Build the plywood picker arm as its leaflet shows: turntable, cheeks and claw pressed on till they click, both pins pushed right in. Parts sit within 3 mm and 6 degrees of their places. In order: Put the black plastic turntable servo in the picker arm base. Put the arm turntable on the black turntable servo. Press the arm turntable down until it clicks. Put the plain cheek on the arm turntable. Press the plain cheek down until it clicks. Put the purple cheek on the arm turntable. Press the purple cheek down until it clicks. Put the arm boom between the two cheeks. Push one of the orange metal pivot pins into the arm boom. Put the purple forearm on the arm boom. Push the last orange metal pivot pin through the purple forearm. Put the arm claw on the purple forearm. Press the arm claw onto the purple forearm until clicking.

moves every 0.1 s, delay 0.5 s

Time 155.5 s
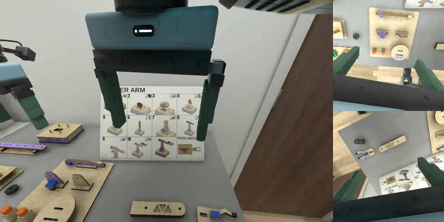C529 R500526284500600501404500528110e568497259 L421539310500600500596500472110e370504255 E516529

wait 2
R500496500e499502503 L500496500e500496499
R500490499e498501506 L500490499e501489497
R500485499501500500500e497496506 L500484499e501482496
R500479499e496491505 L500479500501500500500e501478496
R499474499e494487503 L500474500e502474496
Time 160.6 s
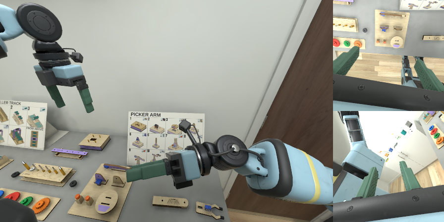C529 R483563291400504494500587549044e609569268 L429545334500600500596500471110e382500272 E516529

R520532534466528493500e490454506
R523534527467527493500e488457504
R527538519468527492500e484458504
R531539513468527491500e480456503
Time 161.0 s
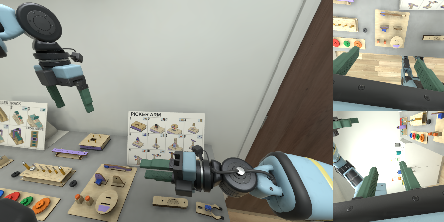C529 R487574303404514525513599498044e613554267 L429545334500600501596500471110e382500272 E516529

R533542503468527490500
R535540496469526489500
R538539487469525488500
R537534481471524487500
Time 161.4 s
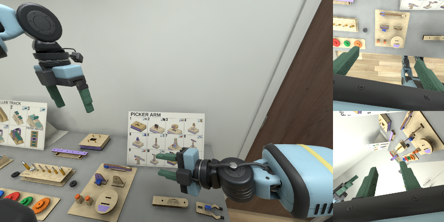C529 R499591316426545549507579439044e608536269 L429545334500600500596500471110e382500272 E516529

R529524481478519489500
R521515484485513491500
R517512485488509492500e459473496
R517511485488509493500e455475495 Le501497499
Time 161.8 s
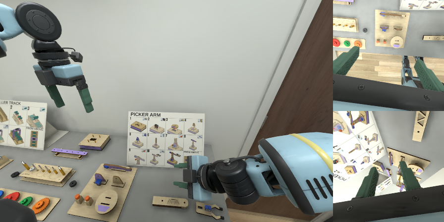C529 R514607314451574546489546412044e597517269 L429545334500600500596500471110e382500272 E516529

R517509485488510493500e465483495
R517509483488510493500e486496499
R516506482489509492500e508503501
R516505480489509492500e521509503
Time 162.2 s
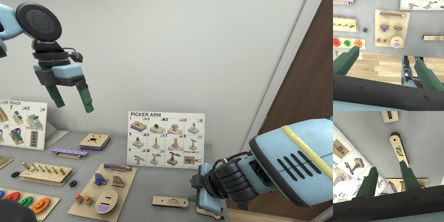C529 R525616307472590532472525407044e580504268 L429545334500600500596500471110e382500272 E516529

R517508478488509493500e524516506
R515507479488508493500e522515505
R512509479489507493500e517515506
R507514484493503495500e512519509
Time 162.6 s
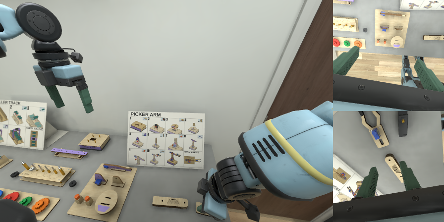C529 R532619300487597520460513409044e574500267 L429545334500600501596500471110e382499271 E516529

R502516491497499498500e509518509
R500514495e505517508
R499508498500499500500e505509504
Re502506502
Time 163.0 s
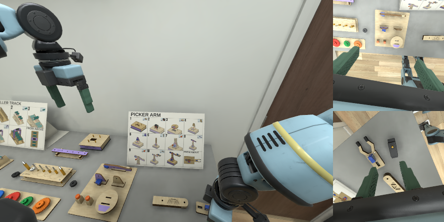C529 R539623291498600503450502414044e582507270 L429545334500600500596500471110e382500272 E516529

hold
hold
hold
R500504501
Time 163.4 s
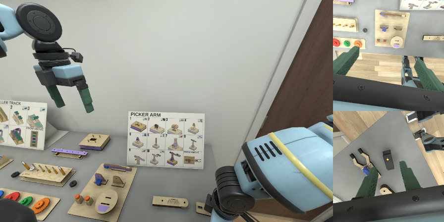C529 R539628288500600500451500413044e585513273 L429545334500600500596500471110e382499272 E516529

R500510501501499500500e502512505
R500517502e506522508
R500521502500499500500e509527509
R500519501e510527507
R500515501e511524504
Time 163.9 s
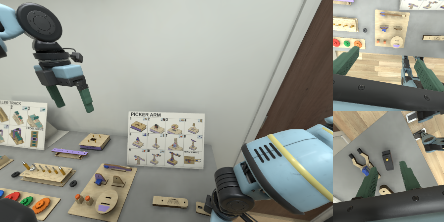C529 R539629288500600501451501413044e585514273 L429545334500600501596500471110e382499272 E516529

R500510500e509518502
R500507500e506513501
R500504500e503507501
Re501501500
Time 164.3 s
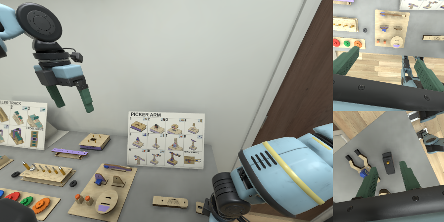C529 R539636289500600501452501412044e589525276 L429545334500600500596500471110e382499272 E516529

hold
R500499501501500500460
R500500500500500500460
R500500500500500500460
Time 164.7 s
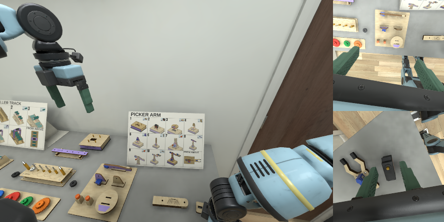C529 R539641289500600501452501412044e592531277 L429545334500600501596500471110e382500272 E516529

hold
hold
hold
hold
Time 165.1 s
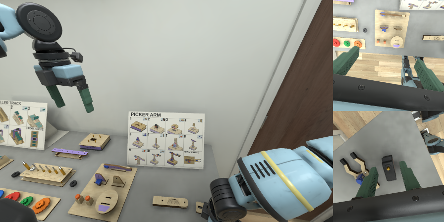C529 R539641289500600502452501412033e592531277 L429545334500600501596500471110e382500272 E516529

hold
E508500
E531501
E564503
E596506
E618507
E623508
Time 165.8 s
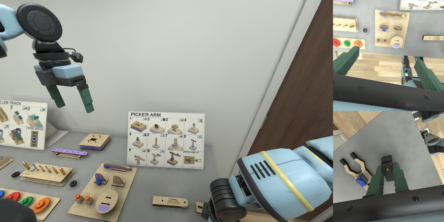C529 R540641289500600502451501413019e592531277 L430545334500600501595500470110e383499273 E517529

E611507
E584505
hold
hold
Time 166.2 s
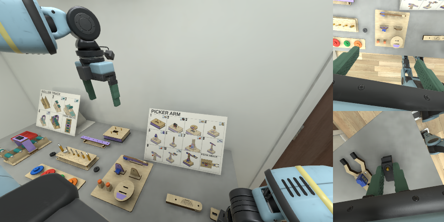C530 R559640272501600501424501435019e604530242 L471545352500600500579500439110e406499311 E537530

hold
hold
hold
hold
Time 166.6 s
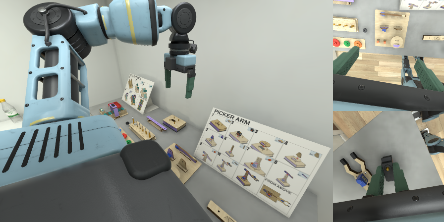C532 R572640245501600501404502470019e602530199 L524544354500600500548500412110e447498342 E561532

hold
E498500
E484501
E460501
E430502
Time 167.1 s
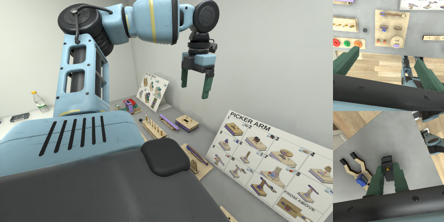C532 R573640243501600501404502473019e601530197 L527544353500600500546500411110e450498343 E562532

E401503
E376504
E357504
E343504
E338504
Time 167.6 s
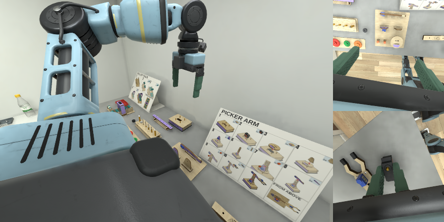C532 R569640253501600501409502459019e604530212 L509544356500600500558500419110e434498335 E554532

E340504
E349504
E366504
E388503
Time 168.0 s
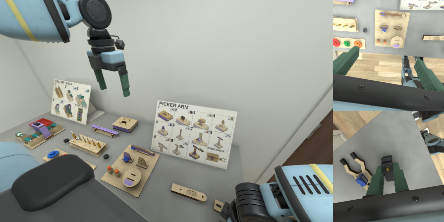C533 R537639291500600502455501411019e590529281 L425543332500600501597500474110e381498268 E514533

E416502
E448502
hold
hold
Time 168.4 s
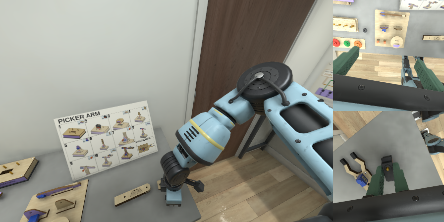C534 R495639301499600501512501401019e545529322 L380543272500600501595500532110e378497195 E481534

hold
hold
hold
hold
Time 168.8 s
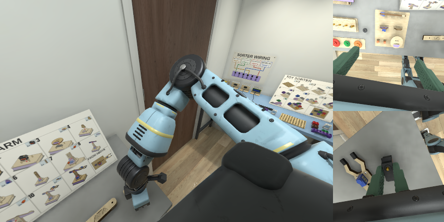C535 R474639296499600501540502409019e516529331 L372543236500600500581500558110e392497161 E464535

R500493500e507502504
R500486500e515503509
R500479500e519503511
R500474500e518497508
R500470500
R500468500
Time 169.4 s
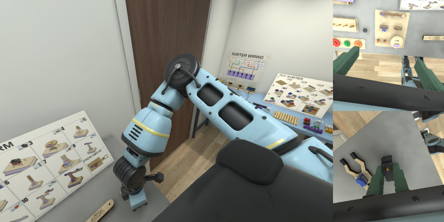C535 R473637296499600501541502409019e516529332 L372543234500600500581500559110e393497160 E463535

R500475499
R500483500
R500492501
hold
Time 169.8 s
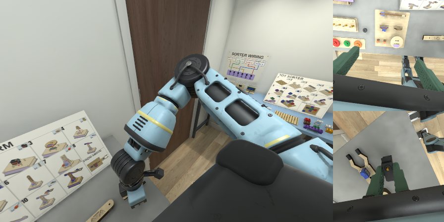C535 R473628296499600501541502409019e524527334 L372543234500600500581500559110e393497160 E463535

hold
hold
hold
B500502500
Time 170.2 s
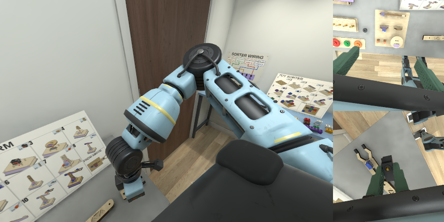C535 R473618296499600501541502409019e527522334 L372543234500600500581500559110e393497160 E463535

B500504501
B500506501
B500508501
B500510502
B500512502
B500513502
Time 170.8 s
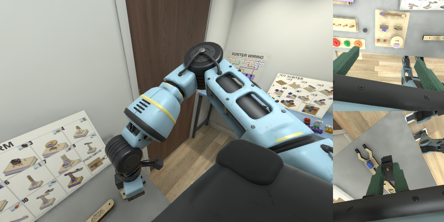C535 R473618296499600501541502409019e526522334 L372543234500600500581500559110e393497160 E463535

B500515503
B500517503
B501519503
B501521504
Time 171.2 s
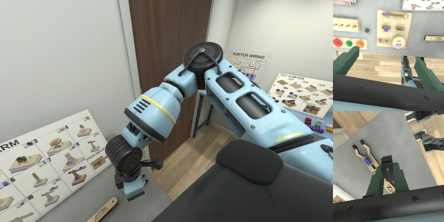C535 R473618296499600501541502409019e527522334 L372543234500600500581500559110e393497160 E463535

B500523504
B500524504
R500499499 B500525504
B500527505
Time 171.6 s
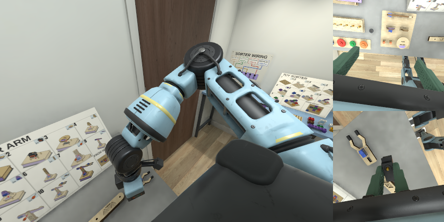C535 R473618296499600501541502409019e525522334 L372543234500600500581500559110e392497159 E463535

B500529505
B500530505
B500531505
B501532505
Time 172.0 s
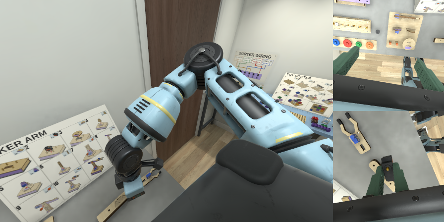C535 R473618296499600501541502409019e525522333 L372543234500600500581500559110e392497159 E463535

B501533506
B500535506
B500536506
B500536506
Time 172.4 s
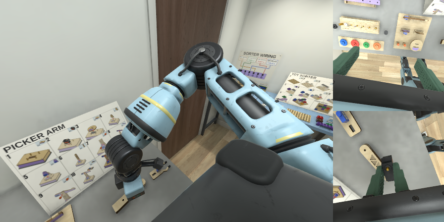C535 R473618296499600501541502409019e527522334 L372543234500600500581500559110e393497160 E463535

B500536506
B500538507
B500539507
B500539507
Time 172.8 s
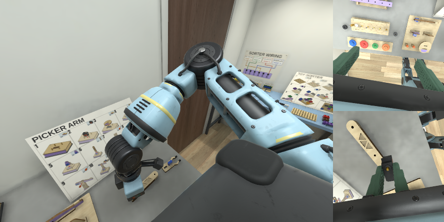C535 R473618296499600501541501409019e525522333 L372543234500600500581500559110e392497158 E463535

B501539507
B501540507
B500540506
B500540506
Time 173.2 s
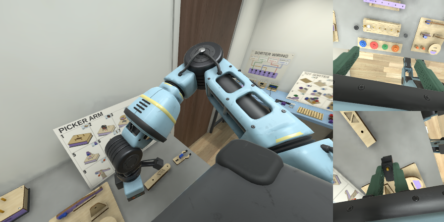C535 R473618296499600501541502409019e524522333 L371543234500600500581500559110e391497158 E463535

B500540507
B500539507
B500539507
B500539507
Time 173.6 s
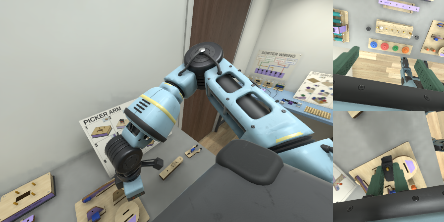C535 R473618296499600501541501409019e527522334 L372543234500600500581500559110e393497159 E463535

B501539507
B501538506
B500538506
B500537506
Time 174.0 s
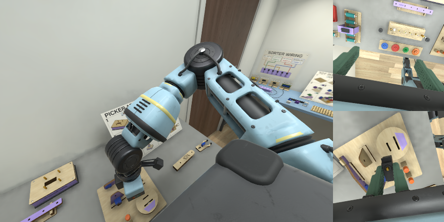C535 R473618296499600501541502409019e527522334 L372543234500600500581500559110e393497160 E463535

B500536506
B500535506
B500535506
B500533506
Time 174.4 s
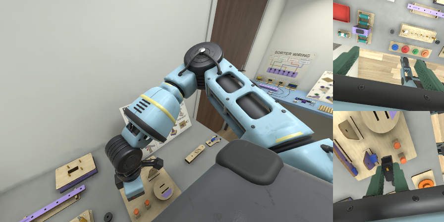C535 R474618296499600501541501409019e527522334 L372543234500600500581500559110e393497160 E463535

B500532506
B501531505
B501529505
B500528505
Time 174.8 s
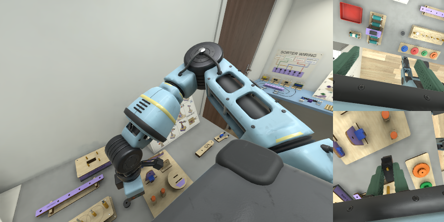C535 R473618296499600501541502409019e525522333 L372543234500600500581500559110e392497158 E463535

B500527505
B500525504
B500524504
B500522504
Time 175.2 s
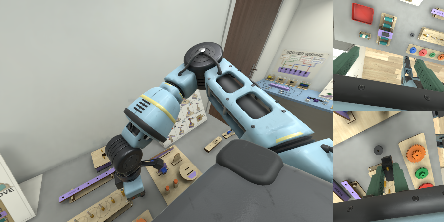C535 R473618296499600501541502409019e527522334 L372543234500600500581500559110e393497160 E463535

B500520503
B500519503
B500517503
B501515503
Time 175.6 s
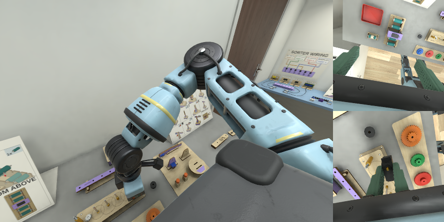C535 R473618296499600501541502409019e526522334 L372543234500600501581500559110e392497159 E463535

B501513502
B500511502
B500509502
B500507501
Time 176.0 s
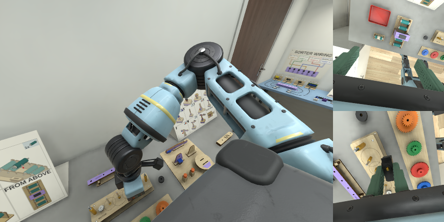C535 R473618296499600501541502409019e526522334 L372543234500600500581500559110e393497159 E463535

B500506501
hold
hold
hold
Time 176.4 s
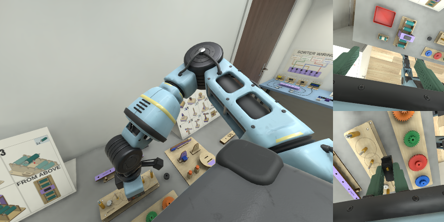C535 R474618296499600501541501409019e526522334 L372543234500600500581500559110e393497159 E463535

R501492501
R500483502
R498469507
R496461516500499500500
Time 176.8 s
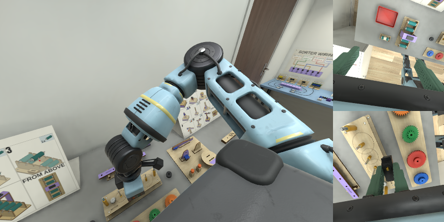C535 R474618296499600501541502409019e527522334 L372543234500600500581500559110e393497160 E463535

R492470533500498500500e521491502
R489487548499498499500e516502505
R486501555499498499500e510512508
R484509557500497500500e503518508
